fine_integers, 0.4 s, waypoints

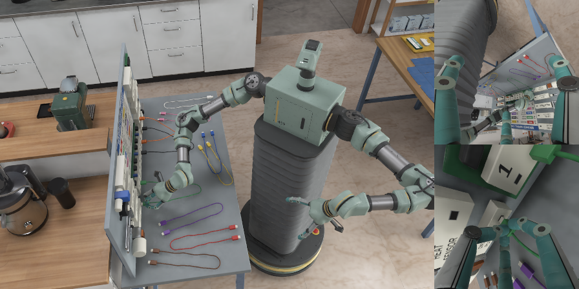R 623 -420 81, 55 -54 -63, -44 45 -78, 5, tips 0 -4 140, 14 3 144, -13 3 145. L 383 231 285, -2 -53 -85, 88 39 -27, 142, tips 0 82 147, 71 -41 147, -71 -41 147. Base. Camera 1120 437 1491, -51 -43 -74, -61 79 -4
62256,-41970,8149,-9767,23735,-11232,506,0,-367,14049,1377,325,14449,-1339,317,14457,38316,23072,28550,14390,23905,-7042,14210,0,8200,14657,7108,-4105,14653,-7108,-4105,14653,0,0,0

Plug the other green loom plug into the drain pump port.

62918,-42656,8193,-9780,23736,-11223,1546,0,366,13612,-2031,-632,11849,2061,-683,11757,38249,23134,28561,14391,23910,-7032,14210,0,8202,14656,7109,-4106,14652,-7108,-4105,14653,-1,1,0
